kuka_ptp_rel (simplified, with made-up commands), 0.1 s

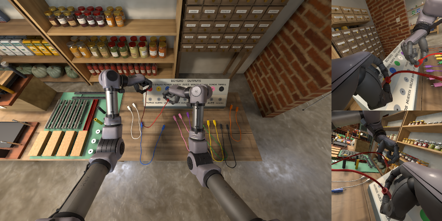R joints 32 -12 92 42 -91 -29, 583 -9 969, -6 47 -88, 60 72 34, 3, tips 15 32 109, 22 55 109, 5 45 63, -12 43 55, -28 40 51. L joints 43 2 80 55 -91 -29, 638 107 998, -7 -45 -89, -62 72 -32, 2, tips 15 -34 108, 22 -57 109, 5 -45 62, -12 -43 55, -28 -40 50. Torso joints 444. Base. Head 0 63. Camera 223 0 1538, 45 0 -89, 0 -100 0

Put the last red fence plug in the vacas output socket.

R: PTP_REL {A1 0.50, A2 0.45, A3 -3.35, A4 0.56, A5 2.13, A6 -1.91}
R: GRIP(0.0)
R: SET_thumb({thumb_x 1.0, thumb_y 2.0, thumb_z -2.0})
R: SET_index({index_x 0.0, index_y -2.0, index_z -2.0})
L: PTP_REL {A1 1.21, A2 0.07, A3 -3.72, A4 0.43, A5 1.16, A6 -1.41}
L: GRIP(0.0)
L: SET_thumb({thumb_x 0.0, thumb_y -2.0, thumb_z -1.0})
L: SET_index({index_x 0.0, index_y 2.0, index_z -1.0})
